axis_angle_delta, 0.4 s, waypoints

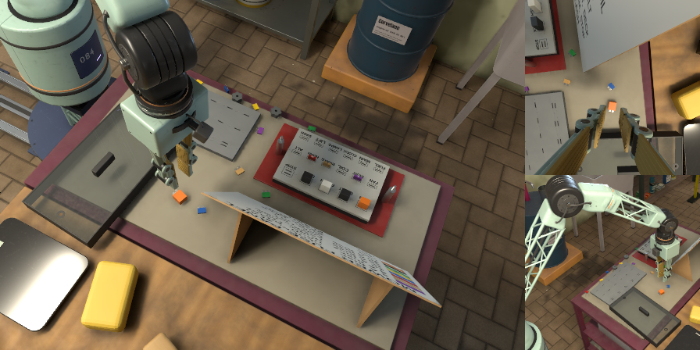R 723 -364 1005, 0 0 -100, -24 -97 0, 29. Base. Camera 1022 -716 1800, -16 47 -87, 89 44 8

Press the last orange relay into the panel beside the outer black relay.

position: -0.2 -0.1 -8.4; rotation: 0.06 -0.11 -0.99 2.9
base: 0.0 0.0 0.0
